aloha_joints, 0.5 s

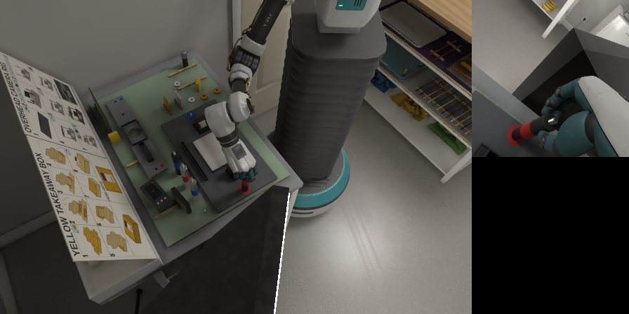R joints 19 26 96 49 -84 -35, 503 -309 948, -1 0 -100, 75 66 -1, 18, tips 14 31 124, 23 65 125, 6 64 124, -10 40 62, -21 39 56. Torso joints 448. Base. Camera 1063 -298 1948, -52 -4 -85, -6 100 -1
[0.331, 0.459, 1.667, 0.859, -1.470, -0.611, 0.19, 0.014, 0.031, 0.124, 0.023, 0.065, 0.125, 0.006, 0.064, 0.124, -0.010, 0.040, 0.062, -0.021, 0.039, 0.056, 0.448, 0.000, 0.000, 0.000]

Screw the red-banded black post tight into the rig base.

[0.244, 0.137, 1.773, -0.089, -1.413, 0.366, 0.03, 0.016, 0.041, 0.122, 0.023, 0.059, 0.124, 0.006, 0.059, 0.123, -0.010, 0.041, 0.057, -0.021, 0.040, 0.052, 0.448, 0.000, 0.000, 0.000]
